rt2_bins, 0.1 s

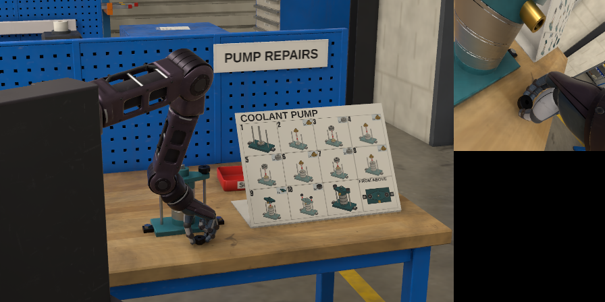R 111 -568 16, 0 -1 -100, -32 -95 0, 23, tips 11 20 105, 20 56 105, 6 56 105, -9 36 47, -18 35 43. Base. Camera -1010 488 712, 67 -68 -30, -72 -70 0

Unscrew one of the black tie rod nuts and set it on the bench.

0 128 128 128 128 128 128 231 128 126 128 128 129 128 128 129 128 128 128 128 128 128 128 128 128 128
